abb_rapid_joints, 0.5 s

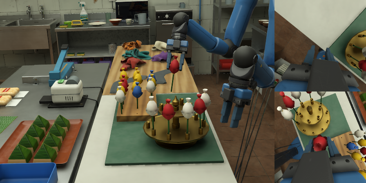R joints -23 14 114 21 -105 -46, 483 45 284, 18 46 -87, 97 -20 9, 46. L joints 52 1 122 6 -110 -19, 333 502 218, 21 12 -97, 50 -87 0, 38. Torso joints 842. Base. Camera 605 1625 738, 3 -94 -34, -100 -2 -4
T_ROB_R: MoveAbsJ [-23.5,13.9,114.1,21.3,-105.2,-46.3], vmax, fine, tool0;
T_ROB_R: g_MoveTo 46.2;
T_ROB_L: MoveAbsJ [51.6,1.1,121.7,5.5,-109.5,-19.2], vmax, fine, tool0;
T_ROB_L: g_MoveTo 37.5;
Set_torso [841.8];
Set_base [0.0,0.0,0.0];

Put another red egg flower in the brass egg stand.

T_ROB_R: MoveAbsJ [-39.1,14.5,108.3,17.4,-103.2,-33.6], vmax, fine, tool0;
T_ROB_R: g_MoveTo 40.6;
T_ROB_L: MoveAbsJ [51.6,1.1,121.7,5.6,-109.5,-19.2], vmax, fine, tool0;
Set_base [0.1,0.1,0.0];
